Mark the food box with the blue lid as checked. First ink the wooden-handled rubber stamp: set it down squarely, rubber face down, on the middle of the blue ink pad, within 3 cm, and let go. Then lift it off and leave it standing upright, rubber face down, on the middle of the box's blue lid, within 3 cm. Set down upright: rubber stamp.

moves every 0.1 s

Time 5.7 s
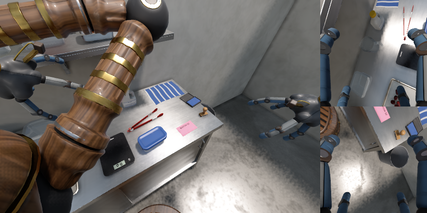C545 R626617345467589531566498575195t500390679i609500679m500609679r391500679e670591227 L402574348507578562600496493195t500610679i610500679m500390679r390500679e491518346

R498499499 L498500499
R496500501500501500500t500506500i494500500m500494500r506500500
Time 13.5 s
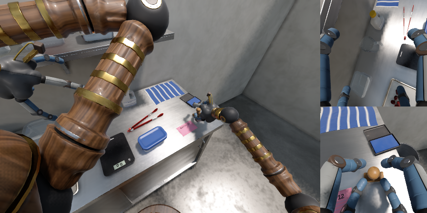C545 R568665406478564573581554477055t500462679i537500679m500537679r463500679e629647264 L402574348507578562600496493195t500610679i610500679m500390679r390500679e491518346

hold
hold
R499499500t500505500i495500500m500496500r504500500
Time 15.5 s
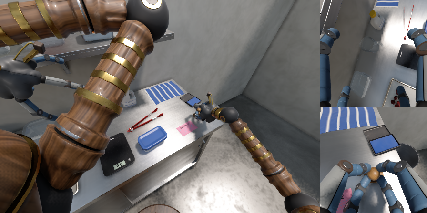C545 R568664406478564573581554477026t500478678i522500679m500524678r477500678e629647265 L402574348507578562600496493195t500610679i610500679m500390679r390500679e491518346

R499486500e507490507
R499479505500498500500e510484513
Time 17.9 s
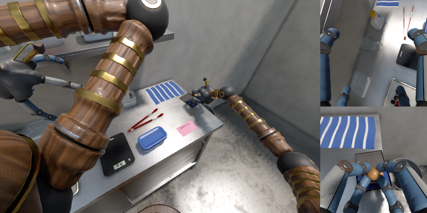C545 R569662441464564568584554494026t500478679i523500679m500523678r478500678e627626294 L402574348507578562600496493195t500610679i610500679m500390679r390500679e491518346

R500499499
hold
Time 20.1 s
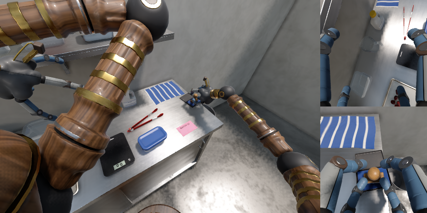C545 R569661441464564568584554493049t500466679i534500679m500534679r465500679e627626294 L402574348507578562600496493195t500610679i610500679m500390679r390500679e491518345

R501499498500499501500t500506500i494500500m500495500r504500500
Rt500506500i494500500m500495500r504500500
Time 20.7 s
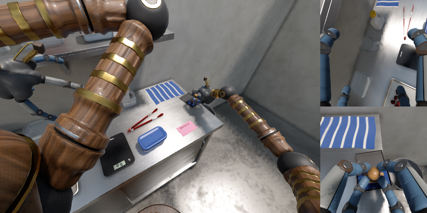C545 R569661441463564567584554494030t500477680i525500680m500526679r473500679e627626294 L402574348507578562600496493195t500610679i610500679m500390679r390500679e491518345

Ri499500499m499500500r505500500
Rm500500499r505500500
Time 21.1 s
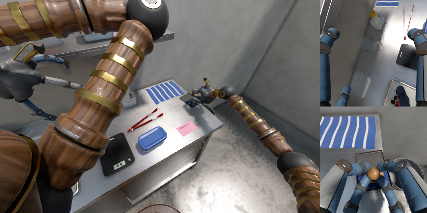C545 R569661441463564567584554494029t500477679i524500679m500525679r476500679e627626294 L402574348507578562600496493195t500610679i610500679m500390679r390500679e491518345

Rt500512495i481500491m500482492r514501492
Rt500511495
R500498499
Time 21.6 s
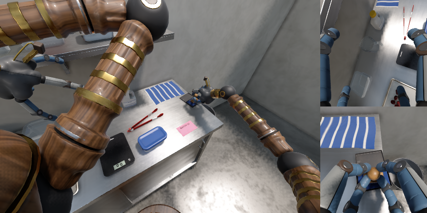C545 R569660441463564567584554494027t500478679i523500679m500524679r477500678e627626294 L402574348507578562600496493195t500610679i610500679m500390679r390500679e491518345

R497476496500498500500
R495469493500497500500e507485505
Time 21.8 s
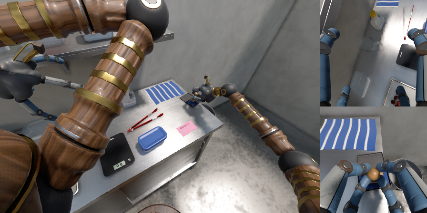C545 R568656440462564567584554495027t500478679i523500679m500524679r477499678e628624294 L402574348507578562600496493195t500610679i610500679m500390679r390500679e491518345

R489464487500497500500e509484503
R484461480500496500500t500511494i482500490m501483491r515500492e509487501
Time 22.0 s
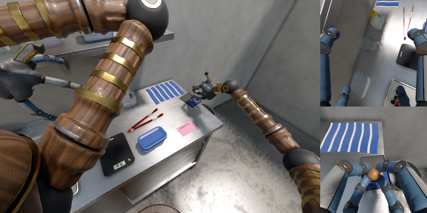C545 R566648438461564566584554497027t500478679i523500679m500524679r477499678e631621295 L402574348507578562600496493195t500610679i610500679m500390679r390500679e491518345

R477465474500496500500e508492498
R473469469500496500500t500513493i480500489m501481490r517501491e506496497
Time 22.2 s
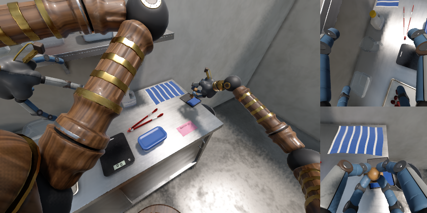C545 R562640432459564565584554499026t500478678i523500679m500524679r477499678e633619294 L402574348507578562600496493195t500610679i610500679m500390679r390500679e491518345

R470476465500495500500t500514493i478500488m501479489r519501490e504500496
R468481463500495500500t500515492i477500487m501478488r520500489e503502495
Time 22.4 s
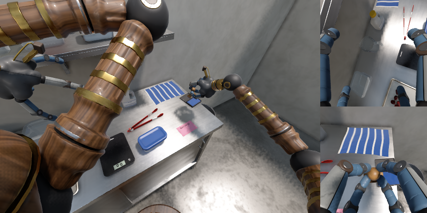C545 R555634425457564564584554502026t500478678i523500679m500524679r477500678e634619292 L402574348507578562600496493195t500610679i610500679m500390679r390500679e491518345

R466486462500496500500e502503495
R466490462499496500500e500505496
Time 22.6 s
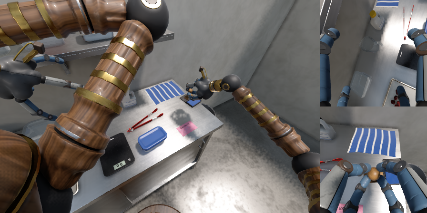C545 R548631416456564563584554505026t500478678i522500679m500524679r477500678e635620291 L402574348507578562600496493195t500610679i610500679m500390679r390500679e491518345

R466492462499495501500e499506497
R466494461500495501500e498506497
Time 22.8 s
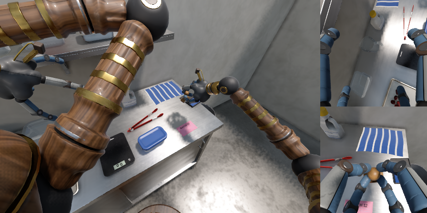C545 R540629408453564561584554507026t500478678i522500679m500524679r477500678e635621290 L402574348507578562600496493195t500610679i610500679m500390679r390500679e491518345

R466496460500495500500e497507497
R466498460499495500500t500513493i479500488m502480489r518500490e495508499
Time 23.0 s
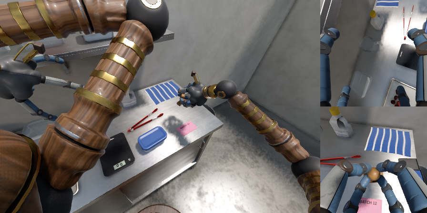C545 R533629399452564560584554510026t500478678i522500679m500524679r477500678e635623289 L402574348507578562600496493195t500610679i610500679m500390679r390500679e491518345

R466499461499495500500t500514492i477500487m502478488r520500489e494509500
R465501461500495500500e493509500
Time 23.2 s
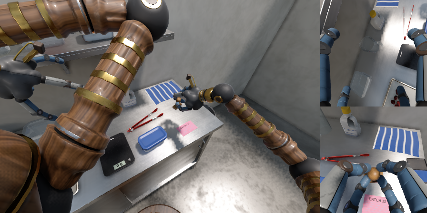C545 R525628391449564558583554513026t500478678i522500679m500524679r477500678e634625288 L402574348507578562600496493195t500610679i610500679m500390679r390500679e491518346

R465503461500496500500t500512494i480500490m501481490r517501491e492510500
R466505461499496500500t500510495i483500491m501484492r513500493e490511500
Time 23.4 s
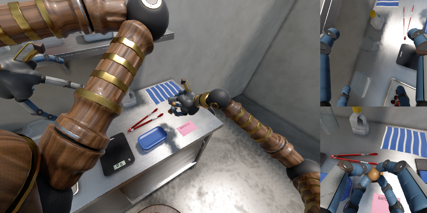C545 R518629382448564556583554515026t500479678i523500679m500524679r477500678e632627288 L402574348507578562600496493195t500610679i610500679m500390679r390500679e491518345

R466506461499495500500e489511501
R467508462500495500500i483500491e489512500
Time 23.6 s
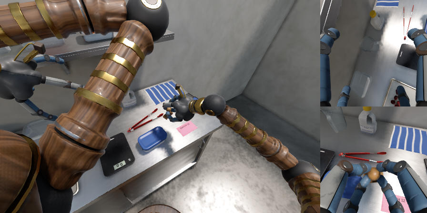C545 R510631374446564554582554518026t500478678i523500679m500524679r477500678e629630288 L402574348507578562600496493195t500610679i610500679m500390679r390500679e491518346

R468511463500496500500m502484492e488514500
R469512464500496500500
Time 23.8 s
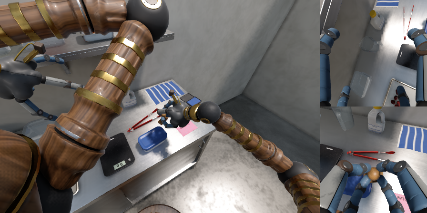C545 R503633365444564553582554521026t500478678i523500679m500524679r477500678e627633288 L402574348507578562600496493195t500610679i610500679m500390679r390500679e491518346

R472514467500496500500e477529491
R477516472499496500500e469541482
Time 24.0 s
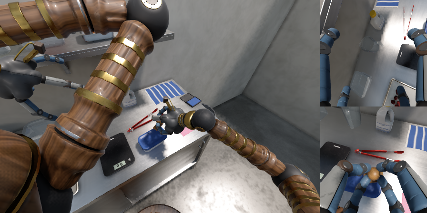C545 R497636358443564551581554523026t500478678i523500679m500524679r477500678e622639286 L402574348507578562600496493195t500610679i610500679m500390679r390500679e491518346

R482517479499497500500e471539478
R487516485500498500500e482525482
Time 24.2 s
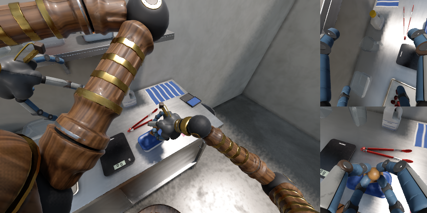C545 R492640353442564549580554525026t500478678i523500679m500524679r477500678e615648282 L402574348507578562600496493195t500610679i610500679m500390679r390500679e492518346

R493514491e494512488
R498511495500499500500e500506493
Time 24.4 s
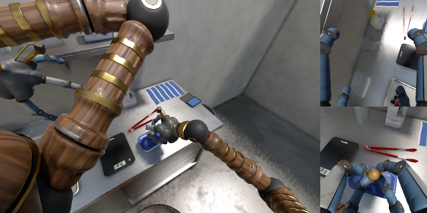C545 R491644351441564549580554526026t500478678i523500679m500524679r477500678e613651279 L402574348507578562600496493195t500610679i610500679m500390679r390500679e492518346

hold
R500501499
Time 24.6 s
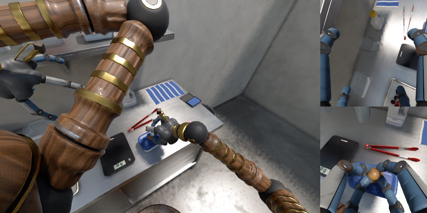C545 R490645351441564549580554526026t500478678i523500679m500524679r477500678e613652278 L402574348507578562600496493195t500610679i610500679m500390679r390500679e492518346

hold
hold
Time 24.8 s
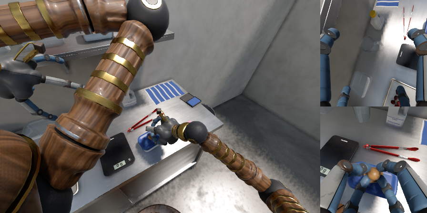C545 R490645351441564548580554526026t500478678i523500679m500524679r477500678e613652278 L402574348507578562600496493195t500610679i610500679m500390679r390500679e492518346

hold
R500501499
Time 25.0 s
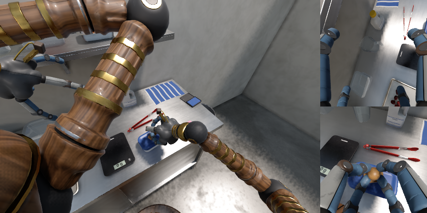C545 R490645351441564548580554526026t500478678i523500679m500524679r477500678e613652278 L402574348507578562600496493195t500610679i610500679m500390679r390500679e492518346

R500503499
R499504499
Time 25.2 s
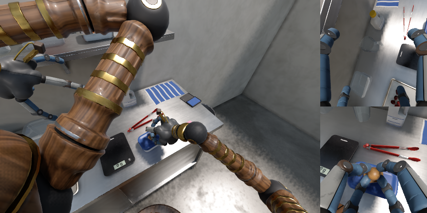C545 R490646351441564548580554526026t500478678i523500679m500524679r477500678e613652277 L402574348507578562600496493195t500610679i610500679m500390679r390500679e492518346

R499504499
R500505499
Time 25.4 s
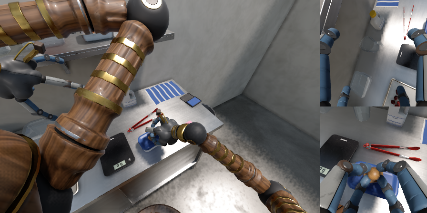C545 R490647351441564548580554526026t500478678i523500679m500524679r477500678e613653277 L402574348507578562600496493195t500610679i610500679m500390679r390500679e492518346

R500505499
R500504499
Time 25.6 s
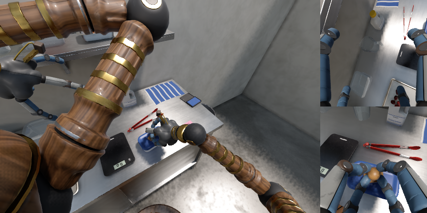C545 R490649351441564548580554526026t500478678i523500679m501524679r477500678e613653276 L402574348507578562600496493195t500610679i610500679m500390679r390500679e492518346

R500504499
R501506499i481501490m501483491r514501492
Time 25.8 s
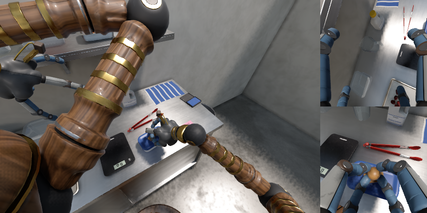C545 R490649351441564549580554526026t500477679i523499679m501523678r478499678e612654275 L402574348507578562600496493195t500610679i610500679m500390679r390500679e492518346

R500499499t501513494i479501489m501482491r516501492
R500498499t501514493r515502492
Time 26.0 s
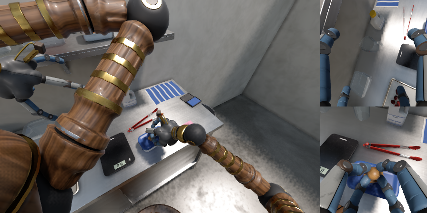C545 R490649352441564549580554526026t500478679i523499679m501524679r477500678e612654275 L402574348507578562600496493195t500610679i610500679m500390679r390500679e492518346

Rt501513493
Rt501513493
hold
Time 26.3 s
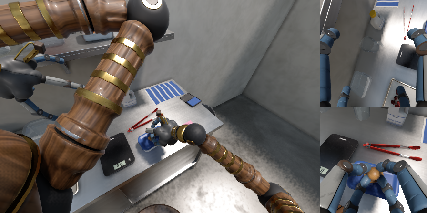C545 R490649351441564548580554526026t500478679i523500679m501524679r477500678e612654275 L402574348507578562600496493195t500610679i610500679m500390679r390500679e492518346

hold
Rt500506497i489501495m500490495r508500496
Rt500499500i499500500m500499500r500499500
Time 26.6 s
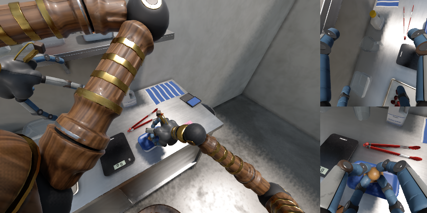C545 R490649351441564549580554526026t500478679i523500679m501524679r477500678e612654275 L402574348507578562600496493195t500610679i610500679m500390679r390500679e492518346

Ri501500500m500501500r499500500
Rt500499500i501500500m500502500r498500500
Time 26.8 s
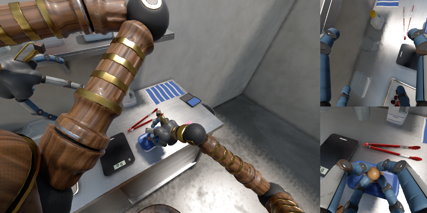C545 R490649351441564548580554526030t500476679i525499680m501525679r476499678e612654275 L402574348507578562600496493195t500610679i610500679m500390679r390500679e492518346

Rt500499499i502500499m500502499
Rt500498499i502500499m500503499r497500499
Rt500493500i507501499m500506500r494501500
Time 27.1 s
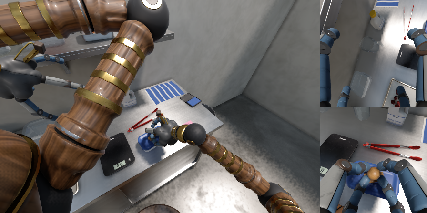C545 R490649351441564548580554526032t500475678i526499679m501526678r475499678e612654275 L402574348507578562600496493195t500610679i610500679m500390679r390500679e492518346

Ri506501500m499504501
Rt500496500i504501500r496500501
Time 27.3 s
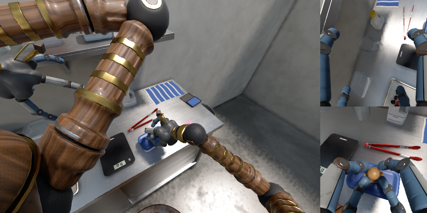C545 R490649351441564548580554526040t500470679i530500679m501530679r471500678e612654275 L402574348507578562600496493195t500610679i610500679m500390679r390500679e492518346

Rt500499500m499501500
R502497497t500495500i505500500m500506500r494500501
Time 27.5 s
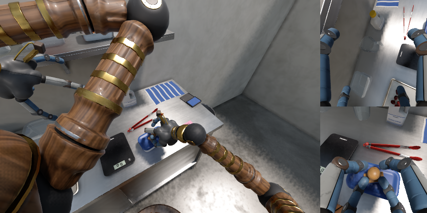C545 R490649351441564548580554526042t500469679i531500679m500531679r470500678e612654275 L402574348507578562600496493195t500610679i610500679m500390679r390500679e492518346

R506492494t500489500i511500500m500511500r489500501
R510485491499500499500t500484500i516500500m500516500r484500500
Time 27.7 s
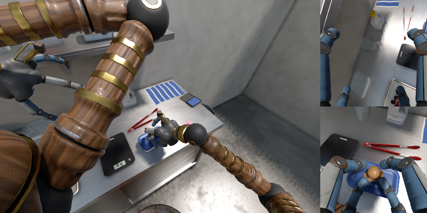C545 R491647350441564549580554526051t500464679i535500679m500535679r465500679e613654275 L402574348507578562600496493195t500610679i610500679m500390679r390500679e492518346

R512478489t500486500i515500500m500515500r485500500e510488509
R513470488499500499500e511483515
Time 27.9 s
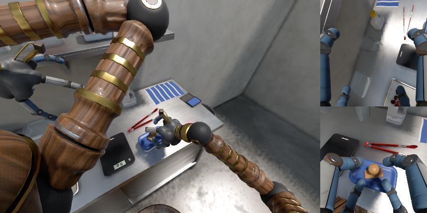C545 R494643348441565548580554526071t500454679i545500679m500545679r456500679e615652276 L402574348507578562600496493195t500610679i610500679m500390679r390500679e492518346

R513463489499500498500e509479522
R509462491499500498500e507476527
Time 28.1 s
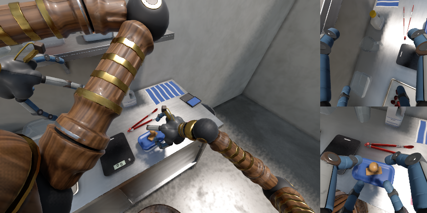C545 R497635346442566548581553525079t500451679i549500679m500549679r451500679e617647281 L402574348507578562600496493195t500610679i610500679m500390679r390500679e491518346

R506465494499500499500e504476527
R503471496499500499500e502479525
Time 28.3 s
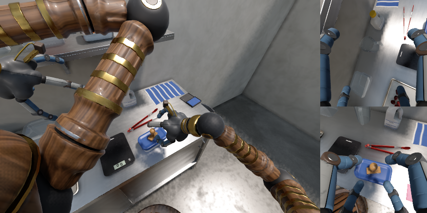C545 R498627344443567547582552525080t500451679i550500679m500550679r450500679e618642287 L402574348507578562600496493195t500610679i610500679m500390679r390500679e491518346

R501477497499500499500e501482520
R500485498
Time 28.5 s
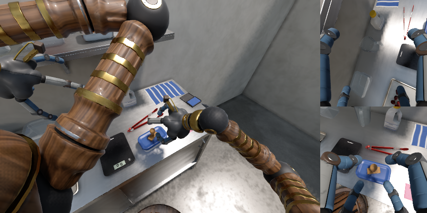C545 R499622344444568547582552524080t500451679i550500679m500550679r450500679e618637292 L402574348507578562600496493195t500610679i610500679m500390679r390500679e492518346

R500493499
hold
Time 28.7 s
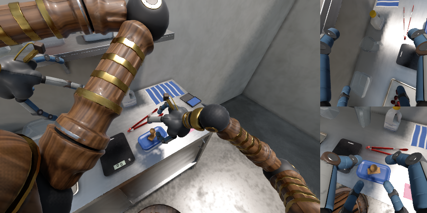C545 R499620344444568546582552524080t500451679i550500679m500550679r450500679e618636293 L402574348507578562600496493195t500610679i610500679m500390679r390500679e492518346

hold
hold
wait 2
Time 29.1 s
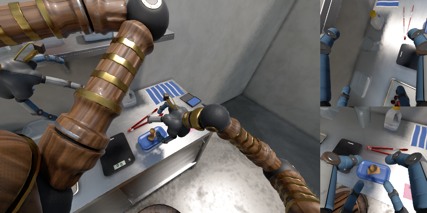C545 R499620344443568546582552524080t500451679i550500679m500550679r450500679e618636293 L402574348507578562600496493195t500610679i610500679m500390679r390500679e491518346

R501500499
hold
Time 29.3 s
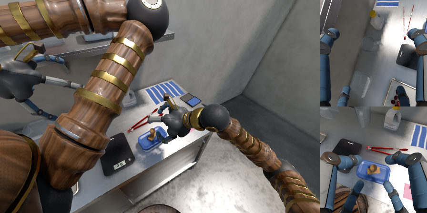C545 R499620344443568546582552524080t500451679i550500679m500550679r450500679e618636293 L402574348507578562600496493195t500610679i610500679m500390679r390500679e491518346

R500500498
hold
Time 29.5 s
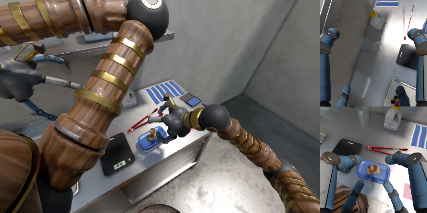C545 R499621344443568546582552524080t500451679i550500679m500550679r450500679e618637293 L402574348507578562600496493195t500610679i610500679m500390679r390500679e491518346

hold
hold
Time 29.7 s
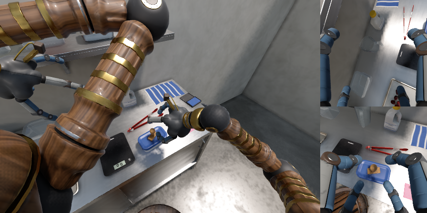C545 R499621344443568546582552524080t500451679i550500679m500550679r450500679e618637293 L402574348507578562600496493195t500610679i610500679m500390679r390500679e491518346

hold
hold
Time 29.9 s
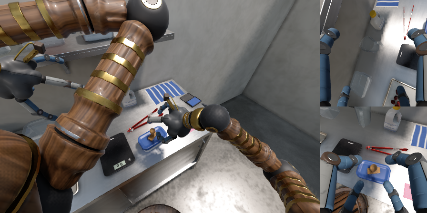C545 R499621344443568546582552524080t500451679i550500679m500550679r450500679e618637293 L402574348507578562600496493195t500610679i610500679m500390679r390500679e491518346

hold
hold
